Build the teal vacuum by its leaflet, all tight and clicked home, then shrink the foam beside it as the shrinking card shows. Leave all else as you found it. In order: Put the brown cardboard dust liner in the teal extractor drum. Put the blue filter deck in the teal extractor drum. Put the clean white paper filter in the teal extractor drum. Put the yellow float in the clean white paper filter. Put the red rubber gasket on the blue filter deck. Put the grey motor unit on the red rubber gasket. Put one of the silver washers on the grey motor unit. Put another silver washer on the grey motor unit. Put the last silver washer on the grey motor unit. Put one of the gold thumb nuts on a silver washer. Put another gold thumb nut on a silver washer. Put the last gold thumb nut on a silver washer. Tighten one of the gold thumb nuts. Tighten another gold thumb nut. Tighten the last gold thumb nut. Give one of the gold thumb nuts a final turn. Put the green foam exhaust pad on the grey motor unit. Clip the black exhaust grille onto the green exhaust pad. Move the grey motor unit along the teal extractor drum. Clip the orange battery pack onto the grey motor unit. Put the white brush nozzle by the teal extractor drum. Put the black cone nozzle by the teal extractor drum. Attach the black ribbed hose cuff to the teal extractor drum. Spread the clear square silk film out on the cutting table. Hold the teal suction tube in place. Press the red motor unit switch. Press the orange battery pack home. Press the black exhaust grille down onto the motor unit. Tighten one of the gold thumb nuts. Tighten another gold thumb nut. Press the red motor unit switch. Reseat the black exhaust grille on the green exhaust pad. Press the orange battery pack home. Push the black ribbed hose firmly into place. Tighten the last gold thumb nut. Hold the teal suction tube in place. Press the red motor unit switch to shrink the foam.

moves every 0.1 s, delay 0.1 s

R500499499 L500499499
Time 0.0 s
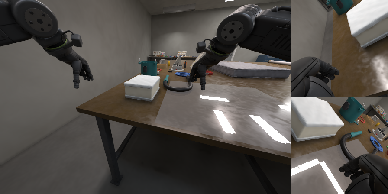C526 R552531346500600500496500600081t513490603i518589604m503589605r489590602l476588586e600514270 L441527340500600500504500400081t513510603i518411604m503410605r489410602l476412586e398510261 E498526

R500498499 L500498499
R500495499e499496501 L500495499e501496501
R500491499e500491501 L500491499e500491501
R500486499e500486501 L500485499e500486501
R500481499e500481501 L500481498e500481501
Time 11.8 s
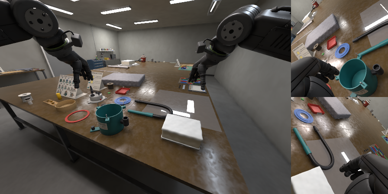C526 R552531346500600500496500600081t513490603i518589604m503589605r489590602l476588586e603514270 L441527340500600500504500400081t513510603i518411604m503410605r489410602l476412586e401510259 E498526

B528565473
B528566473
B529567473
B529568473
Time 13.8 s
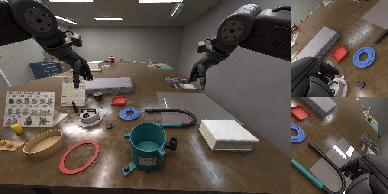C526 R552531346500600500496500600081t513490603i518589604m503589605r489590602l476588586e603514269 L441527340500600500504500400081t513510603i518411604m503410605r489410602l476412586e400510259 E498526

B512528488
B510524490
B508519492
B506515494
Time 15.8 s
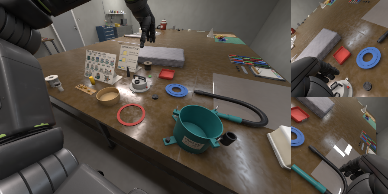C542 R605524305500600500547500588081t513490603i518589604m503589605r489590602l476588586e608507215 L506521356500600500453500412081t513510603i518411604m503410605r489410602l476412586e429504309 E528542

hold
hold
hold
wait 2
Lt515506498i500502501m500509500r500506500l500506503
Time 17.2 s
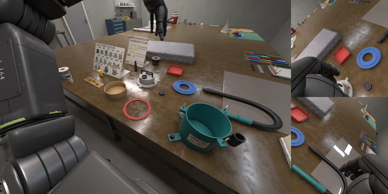C543 R608524300500600500551500586081t513490603i518589604m503589605r489590602l476588586e607507210 L512520356500600500449500414081t552515595i518413605m503423605r490432602l475444594e433504313 E531543

Lt515497492l505513496
Lt514497491l505513495
Lt511497492l505512494
Lt513496490l505511493
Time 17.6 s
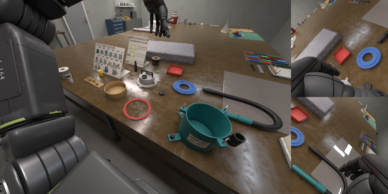C543 R608524300500600500551500586081t513490603i518589604m503589605r489590602l476588586e607507210 L512520356500600500449500414081t572511583i518413605m503423605r490432602l482463588e433504313 E531543

Lt512495489l504508494
Lt510496490l502505495
Lt510495489l501503496
L499499498t509496489l501502496
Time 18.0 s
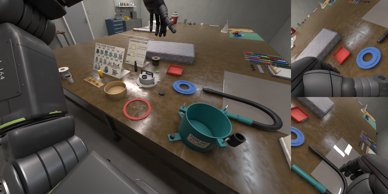C543 R608524300500600500551500586081t513490603i518589604m503589605r489590602l476588586e607507210 L512520356500600500449500414076t584507572i518413605m503423605r490432602l485471582e433504313 E531543

Lt508495488l501502496
Lt509493486l501502496
L499499498t507494487l500502496
Ll500501496
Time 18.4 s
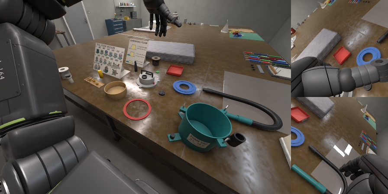C543 R608524300500600500551500586081t513490603i518589604m503589605r489590602l476588586e607507210 L512520356500600500449500414069t596500556i518413605m503423605r490432602l486474577e433504313 E531543

Ll500501496
Ll501500497
R507507496502498499500e503503492 L492507506500499501500l502499496e497500498
R520520491505496498500e510513479 L480520520500498504500l502499497e491504499
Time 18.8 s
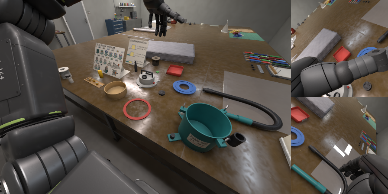C543 R608524300500600500551500586081t513490603i518589604m503589605r489590602l476588586e607507210 L512520356500600500449500414066t599497550i518413605m503423605r490432602l486475571e433504313 E531543

R532533486508494496500e518526469 L469533532501497506500l502499497e486511503
R538540484510492496500e524539466 L463540539501497508500l502499497e485517508
R540542484510491495500e523546467 L461542541501496508500l502499497e486520510
R540542484510491495500e519548467 L460543542501496508500l501499497e488521511
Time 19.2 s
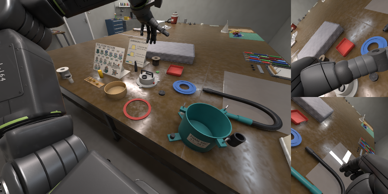C543 R619535297504600509544490589081t513490603i518589604m503590605r489590602l476588586e613514201 L501531367493600500452497413066t599497550i518413605m503423605r490432602l487475567e428507314 E531543

R541542484510492495500e515547468 L459543540501496508500l501499497e489521509
R540542483510492496500e510545469 L458544538501496509500l501499497e489523511
R533535485508493496500 L457544536501496509500l501499497
R520521490 L457545535501496509500l501499497
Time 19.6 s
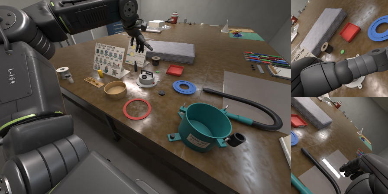C543 R633549292508597521534477591081t513490603i518589604m503590605r489590602l476588586e618530190 L487546381483599500456493410066t599497550i518413605m503423605r490432602l488475562e424514317 E531543

R508509496502498499500 L456546534501496509500l500498497
L455547533501496509500l500498497
L455547531502496509500l500498497
L454547529502496509500l500499497e492527507
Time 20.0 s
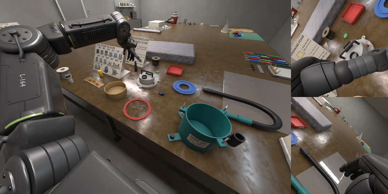C543 R637553291508597524531474591081t513490603i518589604m503590605r489590602l476588586e619536186 L472562393473596499462489408066t599497550i518413605m503423605r490432602l488473558e420522320 E531543

L454547526502496509500l500499497e493528508
L454547524501496509500l500498497e493530507
L453548522501495510500l499498497e495530507
L452549521502495510500e495531506
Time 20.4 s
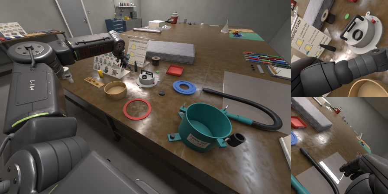C543 R637553291508597524531474591081t513490603i518589604m503590605r489590602l476588586e619536186 L457578402463593499467486407066t599497550i518413605m503423605r490432602l487472554e418531322 E531543

L451550519502496510500e495530504
L451550516502496509500l500500499e495527502
L451550513502496509500e498525504
L450550511502495510500e499526503
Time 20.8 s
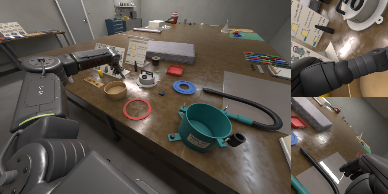C543 R637553291508597524531474591081t513490603i518589604m503590605r489590602l476588586e619536186 L440595409453588498474484405066t599497550i518413605m503423605r490432602l487470552e416541324 E531543

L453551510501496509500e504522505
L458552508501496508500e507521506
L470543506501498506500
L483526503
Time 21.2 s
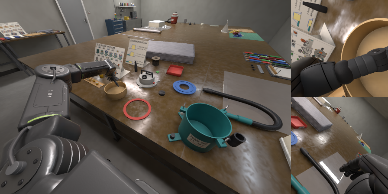C543 R637553291508597524531474591081t513490603i518589604m503590605r489590602l476588586e619536186 L424613412444583495481482404066t599497550i518413605m503423605r490432602l487471552e416549325 E531543

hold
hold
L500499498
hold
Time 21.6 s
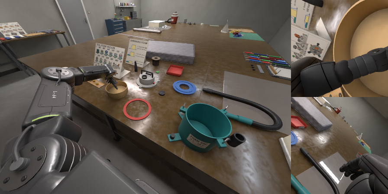C543 R637553291508597524531474591081t513490603i518589604m503590605r489590602l476588586e619536186 L421618413443582496481482403066t599497550i518413605m503423605r490432602l487471552e417552326 E531543

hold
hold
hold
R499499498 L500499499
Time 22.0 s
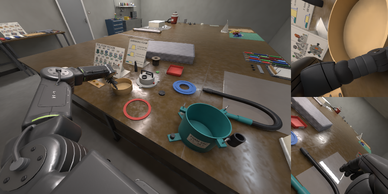C543 R637553291508597524531474591081t513490603i518589604m503590605r489590602l476588586e619536186 L421618413443582496481482403066t599497550i518413605m503423605r490432602l487471552e417552326 E531543

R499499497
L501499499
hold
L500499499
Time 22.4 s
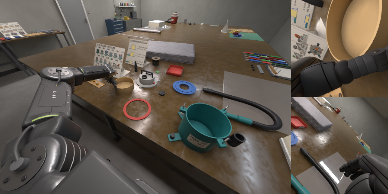C543 R637553290508597524531474591081t513490603i518589604m503590605r489590602l476588586e619536186 L421618413443582496481482403066t599497550i518413605m503423605r490432602l487471552e417552326 E531543

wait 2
L507490499500505500500
L515482499501511500500
L524481500501518500500
L526485500500521500500
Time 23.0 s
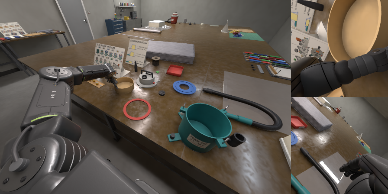C543 R637553290508597524531474591081t513490603i518589604m503590605r489590602l476588586e619536185 L424615413442582501474483405066t599497550i518413605m503423605r490432602l487471552e416551324 E531543

L520491500500516500500
hold
hold
hold
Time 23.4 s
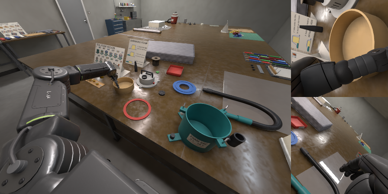C543 R637553290508597524531474591081t513490603i518589604m503590605r489590602l476588586e619536186 L430612414443582510459482411066t599497550i518413605m503423605r490432602l487471552e415550324 E531543

hold
B501500500
B508503500
B520508499
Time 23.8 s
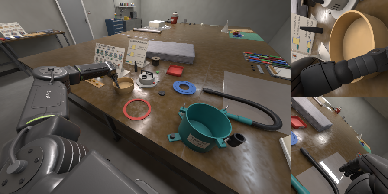C543 R637553290508597525531474591081t513490603i518589604m503590605r489590602l476588586e619536187 L431611415443582511458483411066t599497550i518413605m503423605r490432602l487471552e415551325 E531543

B532513499
B538515499
L500504504 B537515499
B529512499
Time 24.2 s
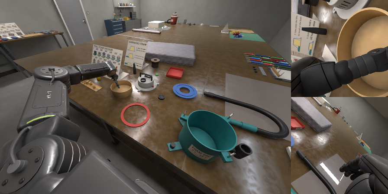C543 R637554291508597524531475591081t513490603i518589604m503590605r489590602l476588586e619536183 L431612414443582510458482411066t599497550i518413605m503423605r490432602l487471552e414550322 E531543

B516506500
hold
hold
hold
